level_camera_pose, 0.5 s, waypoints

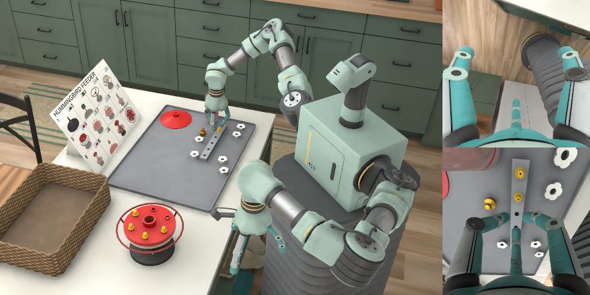R -7 1283 1745, 0 100 -1, 69 -1 -72, 26, tips 0 -22 147, 18 10 147, -18 11 146. L 86 1038 886, 0 100 0, -47 0 88, 142, tips 0 82 147, 71 -41 147, -71 -41 147. Base. Camera 1362, 1 63 78, 100 -1 0
R498821686500600499569499428026t500500500i500500500m500500500 L521759471500600500453500588142t500500500i500500500m500500500 B500500500

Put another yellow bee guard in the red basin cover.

R502825694500600500569500428027t500499499i501501499m499500500
